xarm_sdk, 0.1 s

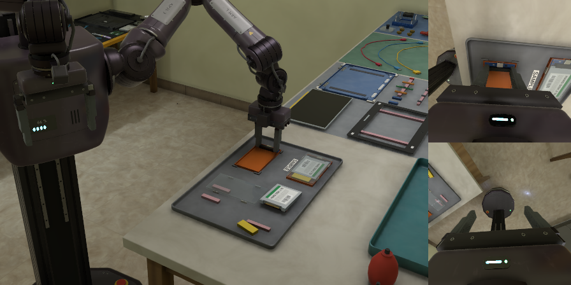R 380 -53 309, 0 0 -100, 0 -100 0, 110. L 225 560 24, 0 1 -100, 89 45 1, 46. Base. Camera 1278 -265 785, -74 45 -49, 52 86 1
right.set_servo_cartesian([380.3, -52.7, 308.8, 179.9, 0.0, 0.0])
right.set_gripper_position(850)
left.set_servo_cartesian([224.9, 559.9, 24.5, 179.6, -0.3, 116.7])
left.set_gripper_position(356)
base.move(0.0, 0.0, 0.0)

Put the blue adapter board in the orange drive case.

right.set_servo_cartesian([380.9, -51.3, 308.7, 179.9, 0.0, 0.0])
left.set_servo_cartesian([224.8, 559.3, 13.9, 179.8, 0.1, 116.7])
left.set_gripper_position(279)
base.move(0.0, -0.2, 0.0)
